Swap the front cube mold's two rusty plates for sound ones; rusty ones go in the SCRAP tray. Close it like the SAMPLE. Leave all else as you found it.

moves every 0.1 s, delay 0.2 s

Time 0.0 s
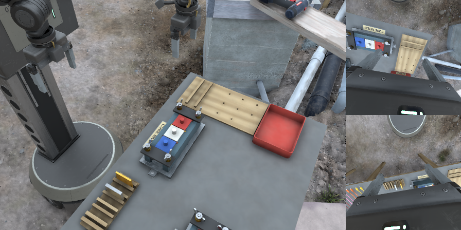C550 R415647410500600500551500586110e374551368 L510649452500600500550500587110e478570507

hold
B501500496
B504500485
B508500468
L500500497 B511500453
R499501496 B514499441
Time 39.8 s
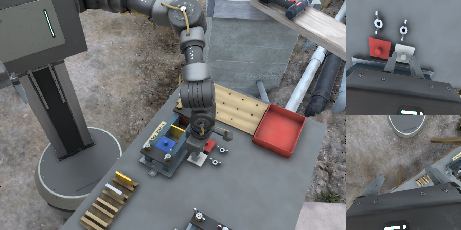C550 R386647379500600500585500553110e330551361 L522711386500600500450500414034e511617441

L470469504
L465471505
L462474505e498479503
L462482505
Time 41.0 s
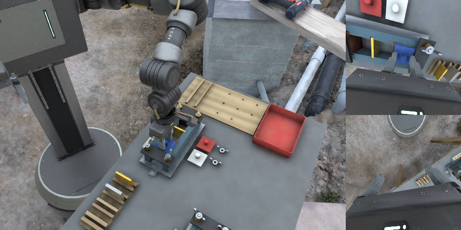C550 R386647379500600500585500553110e329551361 L495700390500600500450500414034e510605443

L500500500500500500466
hold
hold
hold
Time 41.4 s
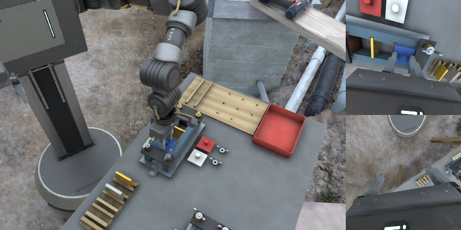C550 R386647379500600500585500553110e330551361 L495700390500600500450500414030e510605443

hold
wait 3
L500494501
L500486501
L500475500
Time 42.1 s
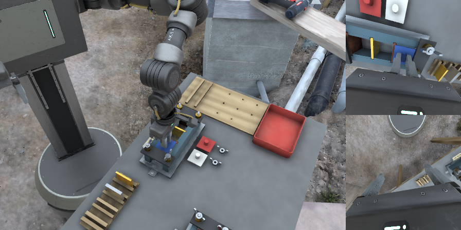C550 R386647379500600500585500553110e330551361 L495700389500600500450500414014e510605443

L501467499
L505463495
L513465489
L524474479
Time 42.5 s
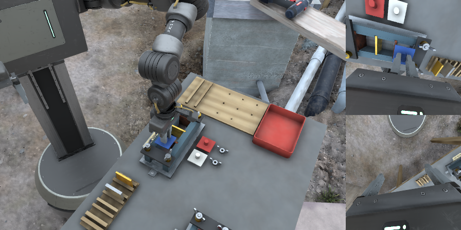C550 R386647379500600500585500553110e330551361 L495692389500600499450500414014e510600445

L532486471
L533503470
L528516474
L521526482
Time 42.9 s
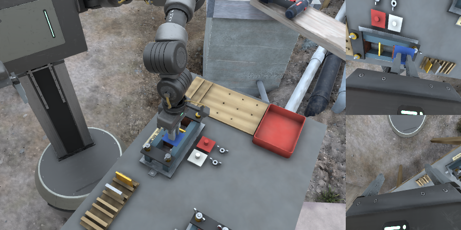C550 R386647379500600500585500553110e330551361 L503681382500600500450500414014e506595441

L514529488
L508530493
L506529496
L504528497
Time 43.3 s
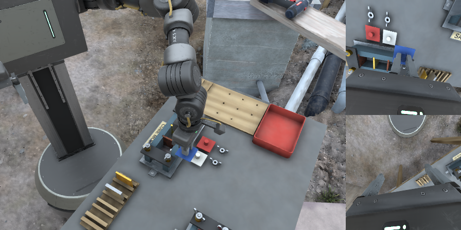C550 R386647379500600500585500553110e330551361 L512689374500600500450500414014e502602433

L502527498
L501525498
L502523499
L501522499
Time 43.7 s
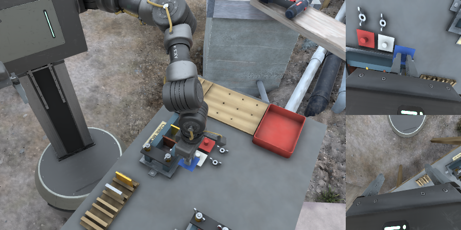C550 R386647379500600500585500553110e330551361 L513701373500600500450500414014e501610430

L501522500e496512496
L500519500
L500515500
L500509500
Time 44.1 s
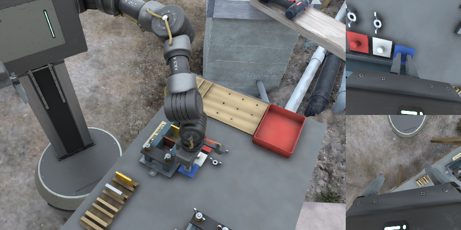C550 R386647379500600500585500553110e330551361 L514710372500600500450500414014e500616428

L500503501500500500520
hold
hold
hold
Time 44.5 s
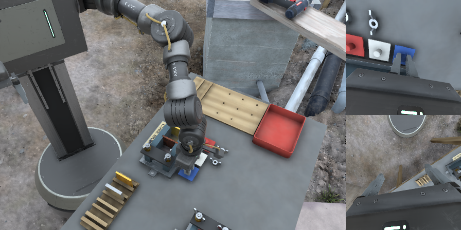C550 R386647379500600500585500553110e330551361 L514714372500600500450500414014e499619427

hold
hold
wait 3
L500493501
L500486503
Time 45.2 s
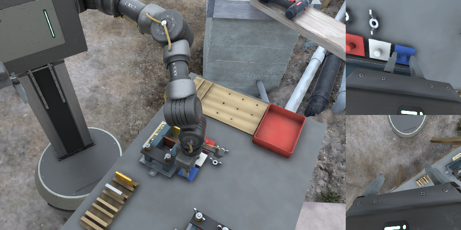C550 R386647379500600500585500553110e330551361 L514714372500600500450500414034e499618427

L501477512
L500472522500500500522
L501470533
L500473541
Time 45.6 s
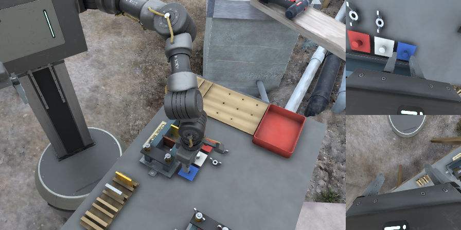C550 R386647379500600500585500553110e330551361 L514708375500600500450500414034e501615430

L501475548
L501477551
L501479552e520480550
L500482552e517485549
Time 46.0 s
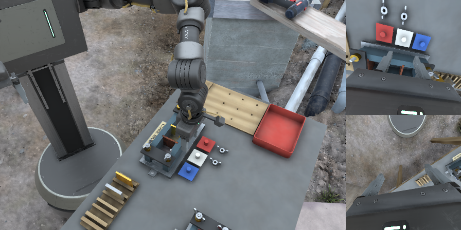C550 R386647379500600500585500553110e330551361 L514697391501600499450500414056e512605446

L500487550e514489547
L500493546e512497543
L501503540
L501511533
